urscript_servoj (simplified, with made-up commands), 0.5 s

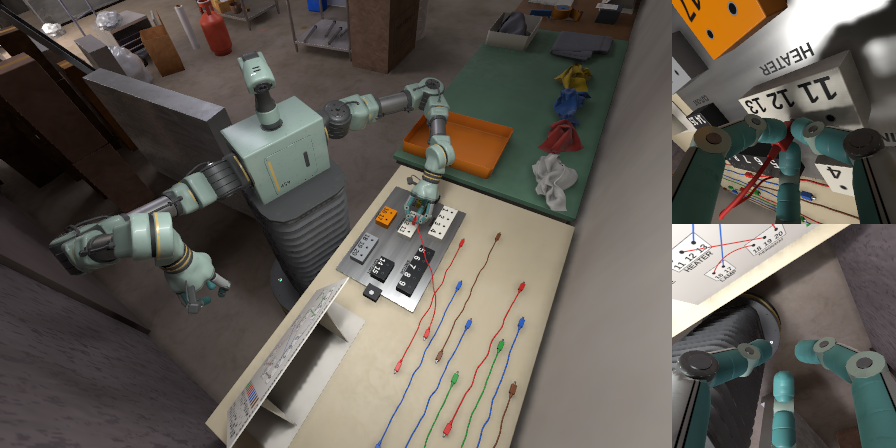R joints 132 67 -99 111 -121 144 -60, 364 -372 321, 0 0 -100, -65 -76 0, 23, tips 0 -20 147, 17 9 146, -17 9 146. L joints 70 81 -83 124 -96 60 129, 388 283 65, 19 -53 -83, -28 77 -56, 9, tips 0 15 147, 11 -1 142, -11 -1 142. Torso joints 331. Base. Camera 803 -251 947, -53 28 -80, 58 81 -10
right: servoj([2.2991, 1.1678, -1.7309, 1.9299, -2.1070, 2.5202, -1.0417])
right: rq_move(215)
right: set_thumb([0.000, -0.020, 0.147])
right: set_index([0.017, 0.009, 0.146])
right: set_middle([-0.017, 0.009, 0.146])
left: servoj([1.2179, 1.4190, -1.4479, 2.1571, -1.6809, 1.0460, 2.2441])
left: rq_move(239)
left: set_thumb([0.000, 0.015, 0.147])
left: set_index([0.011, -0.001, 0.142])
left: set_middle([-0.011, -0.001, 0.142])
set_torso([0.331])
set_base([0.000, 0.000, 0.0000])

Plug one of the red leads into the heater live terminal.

right: servoj([2.2987, 1.1660, -1.7314, 1.9276, -2.1070, 2.5202, -1.0423])
right: rq_move(214)
right: set_index([0.017, 0.010, 0.147])
right: set_middle([-0.017, 0.010, 0.147])
left: servoj([1.2156, 1.4119, -1.4515, 2.1541, -1.6870, 1.0521, 2.2498])
left: rq_move(255)
left: set_index([0.006, 0.000, 0.140])
left: set_middle([-0.006, 0.000, 0.140])
set_base([0.000, 0.000, -0.0003])
